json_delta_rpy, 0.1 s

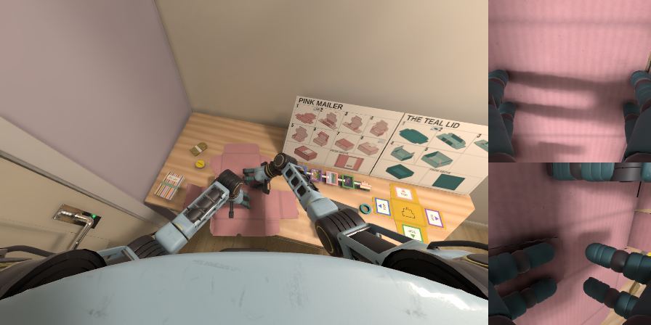R 450 -22 20, 1 60 -80, 1 80 60, 24, tips 19 -19 109, 19 20 109, -19 20 109, -19 -20 109. L 355 46 14, 0 0 -100, 1 100 0, 112, tips 19 66 131, 19 -67 131, -19 -66 131, -19 67 131. Base. Head 0 60. Camera 117 0 775, 50 0 -87, 0 -100 0

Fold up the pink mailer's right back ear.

{"right": {"position": {"x": -0.1, "y": -0.7, "z": 3.9}, "rotation": {"roll": -0.3, "pitch": -0.2, "yaw": 0.0}, "grip": 0.22}, "left": {"grip": 0.91}}
